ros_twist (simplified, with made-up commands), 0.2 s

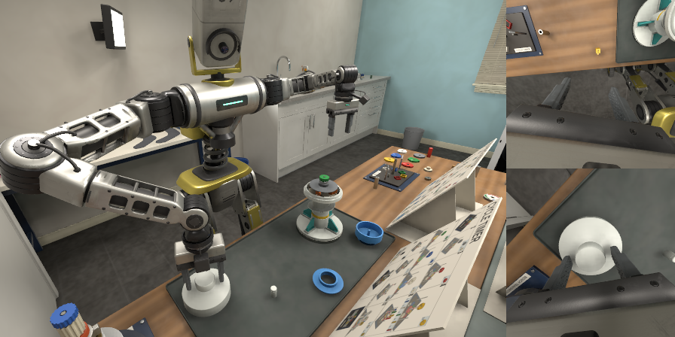R 316 -272 59, 0 -1 -100, 42 91 -1, 70. L 251 403 276, 1 0 -100, -32 -95 -1, 70. Base. Camera 728 -448 578, -69 58 -44, 66 75 -3

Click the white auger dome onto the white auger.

right_twist: {linear: {x: -0.001, y: 0.000, z: -0.006}, angular: {x: 0.00, y: 0.00, z: 0.00}}
right_gripper: {position: 0.070}
left_twist: {linear: {x: 0.000, y: 0.000, z: 0.000}, angular: {x: 0.00, y: 0.00, z: 0.00}}
left_gripper: {position: 0.070}
cmd_vel: {linear: {x: 0.000, y: 0.000}, angular: {z: 0.00}}
